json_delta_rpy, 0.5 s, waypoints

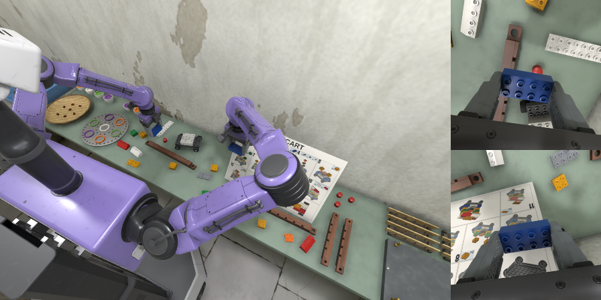R 492 -252 208, 0 1 -100, 16 99 1, 63. L 501 188 111, 0 1 -100, 100 -6 0, 63. Base. Camera -17 -437 896, 55 26 -79, 42 -91 0

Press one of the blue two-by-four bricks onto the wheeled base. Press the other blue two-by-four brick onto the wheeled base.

{"right": {"position": {"x": 8.1, "y": -77.2, "z": 24.1}, "rotation": {"roll": -0.5, "pitch": 0.4, "yaw": -8.1}, "grip": 0.56}, "left": {"position": {"x": 46.7, "y": -96.0, "z": -24.6}, "rotation": {"roll": -0.8, "pitch": -0.4, "yaw": 19.7}, "grip": 0.56}}
